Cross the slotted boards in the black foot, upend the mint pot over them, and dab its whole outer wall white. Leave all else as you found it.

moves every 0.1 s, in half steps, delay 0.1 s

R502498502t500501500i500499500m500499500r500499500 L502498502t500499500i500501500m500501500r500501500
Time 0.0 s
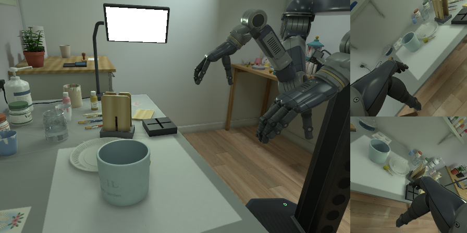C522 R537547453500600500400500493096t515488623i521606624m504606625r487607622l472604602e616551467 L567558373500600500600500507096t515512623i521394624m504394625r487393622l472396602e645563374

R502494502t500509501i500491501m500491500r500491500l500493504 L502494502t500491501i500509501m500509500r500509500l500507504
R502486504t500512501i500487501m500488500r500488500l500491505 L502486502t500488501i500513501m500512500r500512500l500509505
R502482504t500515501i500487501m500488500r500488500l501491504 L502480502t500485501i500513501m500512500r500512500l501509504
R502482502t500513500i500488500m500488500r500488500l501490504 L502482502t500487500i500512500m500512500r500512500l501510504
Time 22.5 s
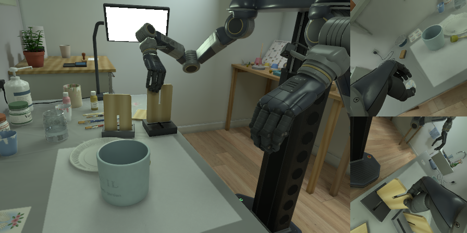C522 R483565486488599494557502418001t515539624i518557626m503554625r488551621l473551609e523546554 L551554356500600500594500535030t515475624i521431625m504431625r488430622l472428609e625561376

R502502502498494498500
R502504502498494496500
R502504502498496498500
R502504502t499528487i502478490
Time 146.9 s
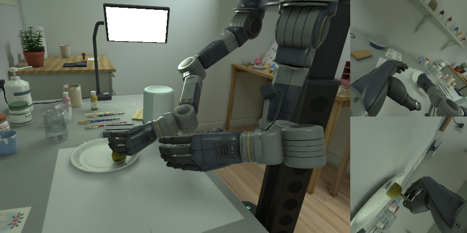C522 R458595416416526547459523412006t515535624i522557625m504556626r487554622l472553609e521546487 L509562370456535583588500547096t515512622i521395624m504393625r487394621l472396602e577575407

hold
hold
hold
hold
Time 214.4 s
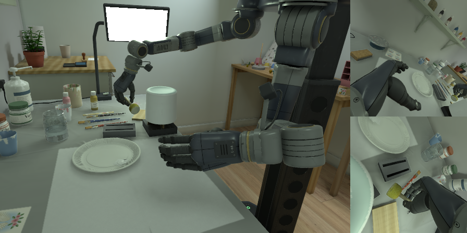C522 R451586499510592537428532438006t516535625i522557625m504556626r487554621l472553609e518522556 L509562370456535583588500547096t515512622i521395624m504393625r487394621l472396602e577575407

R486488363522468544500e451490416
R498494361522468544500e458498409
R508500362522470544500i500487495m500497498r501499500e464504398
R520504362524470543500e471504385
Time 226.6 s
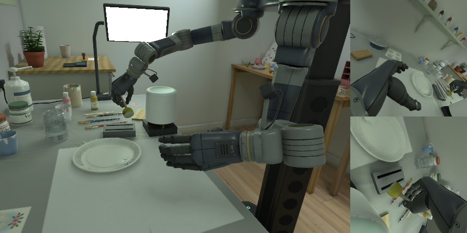C522 R449583482483585550424521439006t516536625i521558626m504556626r487554621l472553609e508520540 L509562370456535583588500547096t515512622i521395624m504393625r487394621l472396602e577575407

R511508369523466537500e468506391
R517510371523466537500e479512388
R524514372525466537500e488514380
R530516373527468535500e500514373
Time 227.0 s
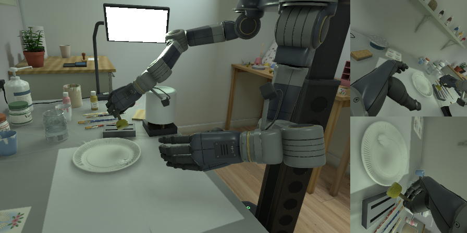C522 R450584453448566555437514423006t516536625i521558626m504556626r487555621l472553609e503521516 L509562370456535583588500547096t515512622i521395624m504393625r487394621l472396602e577575407

R532518375527468535500e513518371
R537520378528470533500e530522371
R540524386528472531500e543524379
R532530417521478523500e543526410
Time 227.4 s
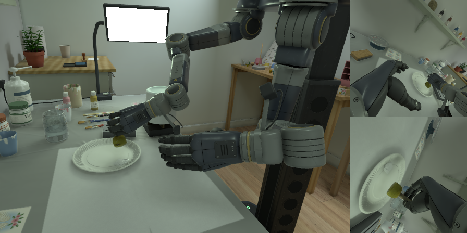C522 R456588425422537551452518414006t516536625i521558626m504556626r487555621l472553609e509526488 L509562370456535583588500547096t515512622i521395624m504393625r487394621l472396602e577575407

R520536453512486515500e535526445
R508538483505494505500
R504534498
R502520502
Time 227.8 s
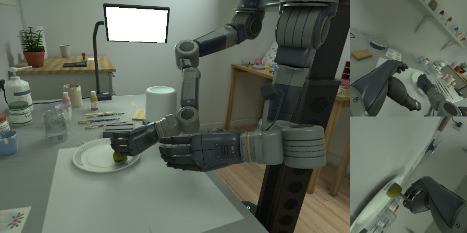C522 R459595416415525547458521412006t516536625i521558626m504556626r487555621l472553609e515531479 L509562370456535583588500547096t515512622i521395624m504393625r487394621l472396602e577575407

Rr500499500
R502502502
hold
hold
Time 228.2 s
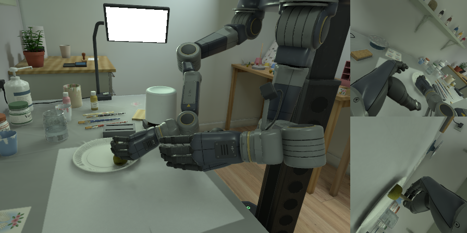C522 R459597415415526546458521412006t515536625i521557626m504557626r487555621l472553609e515532479 L509562370456535583588500547096t515512622i521395624m504393625r487394621l472396602e577575407

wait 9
R502498504
R502480504
R501464506498502500500
R497458527490508497500
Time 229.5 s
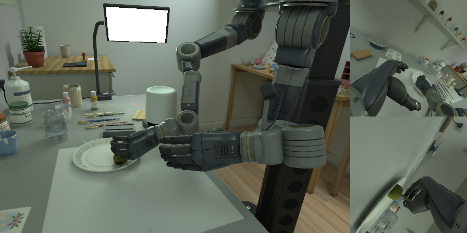C522 R460594416415526546458521412006t515536625i521557626m504557626r487555621l472553609e514530481 L509562370456535583588500547096t515512622i521395624m504393625r487394621l472396602e577575407

R493460555479516493500e465474555
R487466588468526488500
R486472611462532485500
R486476623459534479500e474492624
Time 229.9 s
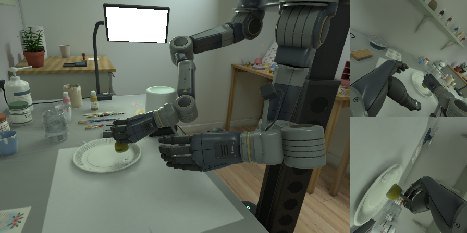C522 R458587430425541552447508416006t515536625i521557626m504557626r487555621l472553609e506526498 L509562370456534583588500547096t515512622i521395624m504393625r487394621l472396602e577575407

R486476625459534477500e487494631
R488478627460534475500e501496633
R490478626462534473500e515496633
R492478626464534468500e529494629
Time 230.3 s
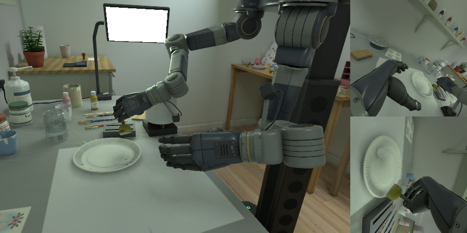C522 R456584453444565552430497429006t515536625i521557626m504557626r487555621l472553609e504525520 L509562370456535583588500547096t515512622i521395624m504393625r487394621l472396602e577576407

R494480628465534466500e542496624
R496480628467534466500i499486494r501497499e551492616
R499482629467534466500e556488604
R502482627469534464500
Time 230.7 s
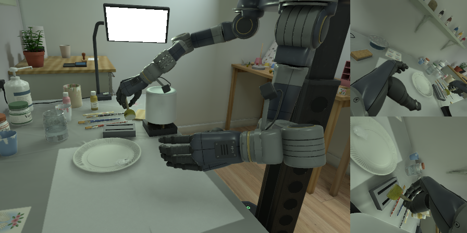C522 R455581480476588541414500450006t515535625i522557626m504557626r487555621l472553609e513524548 L509562370456535583588500547096t515512622i521395624m504393625r487394621l472396602e577575407

R508482626471534463500
R516482623473534463500
R524482620475534461500e551486552
R537482612477536461500
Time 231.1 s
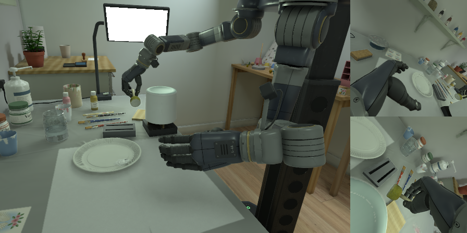C522 R458577507509597522405516472006t515535625i522557625m504557626r488555621l472553609e527523566 L509562370456535583588500547096t515512622i521395624m504393625r487394621l472396602e577575407

R550480602479536460500
R571482581481538460500
R588484559481538460500e550498530
R600486525483540460500e548502524
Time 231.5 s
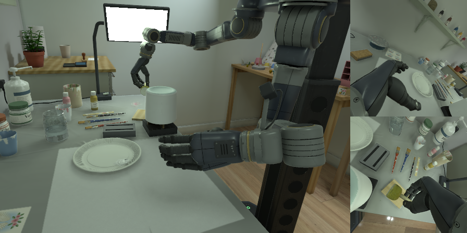C522 R472573530544590495410544495006t515535625i522557625m504557626r488555621l472553609e542521576 L509562370456535583588500547096t515512622i521395624m504393625r487394621l472396602e577575407

R606488496485540462500e545508518
R606492474487540461500e542516513
R600496465487540461500e539522507
R584496465490536467500
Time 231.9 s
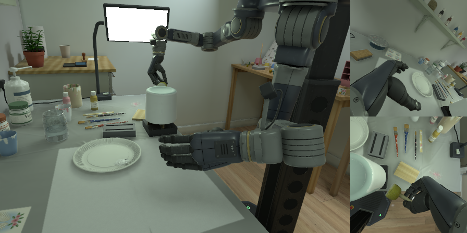C522 R495570528561573469427567513006t515535625i522557625m504557626r488555621l472553609e552525580 L509562370456535583588500547096t515512622i521395624m504393625r487394621l472396602e577575407

R563498470495528476500
R534500481498514486500
R513500492
hold
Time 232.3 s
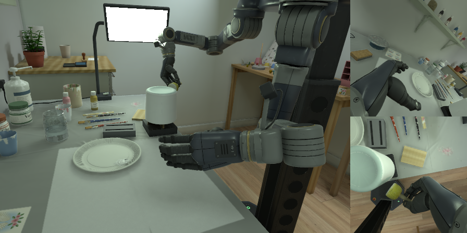C522 R506569523565562456441578522006t515535625i522557625m504557626r488555621l472553609e556527580 L509562370456535583588500547096t515512622i521395624m504393625r487394621l472396602e577575407

hold
hold
Rt503520493i498487495m500496498
hold
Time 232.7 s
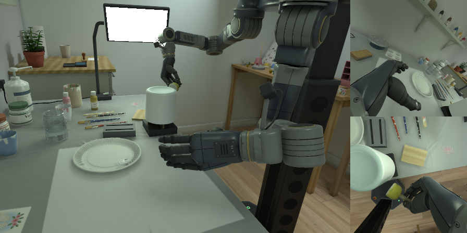C522 R506569522565562456441578521006t515535625i522557625m504556626r488555621l472553609e555527580 L509562370456535583588500547096t515512622i521395624m504393625r487394621l472396602e577575407

hold
hold
hold
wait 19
R491498479
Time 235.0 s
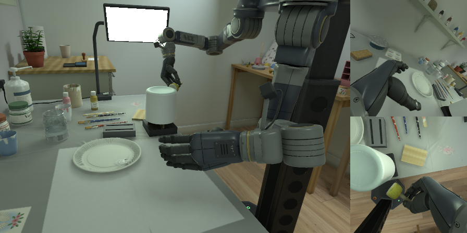C522 R506569522565562456441578521006t516535625i521557626m504556625r488554621l472553609e555527580 L509562370456535583588500547096t515512622i521395624m504393625r487394621l472396602e577575407

R481498462498500500500
R479500460
R482500470
R488498483500500502500t501519493r500499500
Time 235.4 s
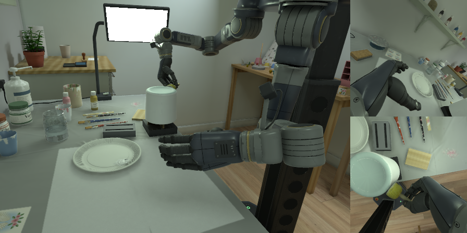C522 R502569516566561456441578521006t516535625i521558626m504556625r488554621l472553609e550528578 L509562370456535583588500547096t515512622i521395624m504393625r487394621l472396602e577575407

R491498491
hold
hold
R505498505
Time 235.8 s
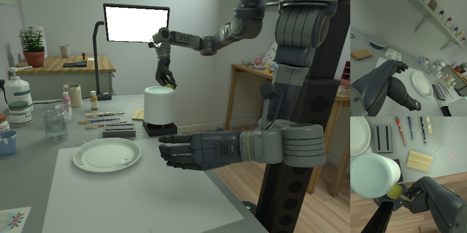C522 R500569514565562456441578521006t515535625i521557626m504556625r487555622l472553609e547528576 L509562370456535583588500547096t515512622i521395624m504393625r487394621l472396602e577575407

R507502511
R507524511e512506502
R504544503e510514499
R499532490
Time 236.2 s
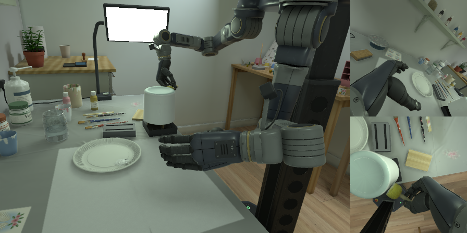C522 R501574516565562456441578521006t515535625i521557626m504556625r487555622l472553609e549529577 L509562370456535583588500547096t515512622i521395624m504393625r487394621l472396602e577575407

R494510483
R499500496
R508502513
R510524515
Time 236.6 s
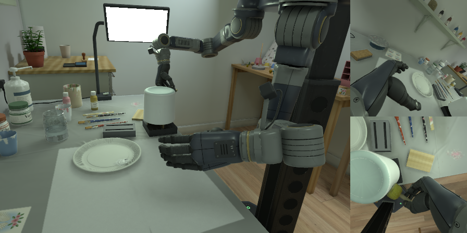C522 R501576515565562456441578521006t515536625i521557626m504556626r487555622l472553609e549530576 L509562370456535583588500547096t515512622i521395624m504393625r487394621l472396602e577575407

R505544505
R497532490
R494508483
R499498494
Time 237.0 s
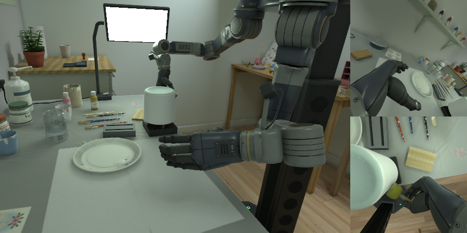C522 R501582515565561456441578521006t515536625i521557626m504556626r487555622l472553609e550533575 L509562370456535583588500547096t515512622i521395624m504393625r487394621l472396602e577575407

R508502513
R510524515e515502504
R505542505
R497532490
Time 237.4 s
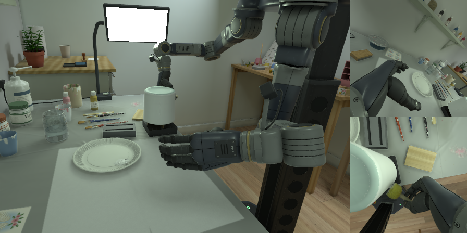C522 R502585516565562456441578521006t515536625i521557626m504556626r487555622l472553609e551534575 L509562370456535583588500547096t515512622i521395624m504393625r487394621l472396602e577575407

R491510481
R499498496
R510502513
R510524515
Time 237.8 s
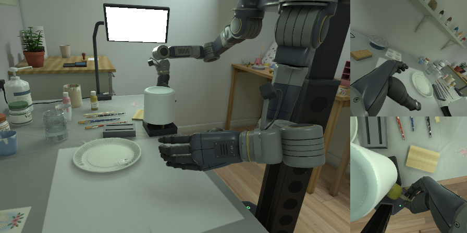C522 R501588516565562456441578521006t515536625i521557626m504556626r487555622l472553609e551535574 L509562370456535583588500547096t515512622i521395624m504393625r487394621l472396602e577575407

R505542505
R497532492t503519493m500497499r500497499
R492510483
hold
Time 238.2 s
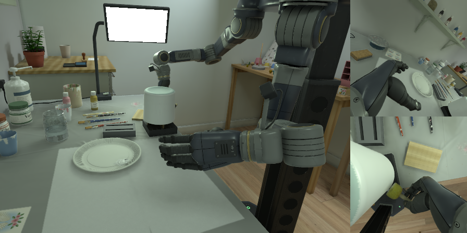C522 R501595515565562456441578521006t515535625i521557626m504557626r487554622l472553609e551538573 L509562370456535583588500547096t515512622i521395624m504393625r487394621l472396602e577575407

R501498494
hold
R502498498
hold
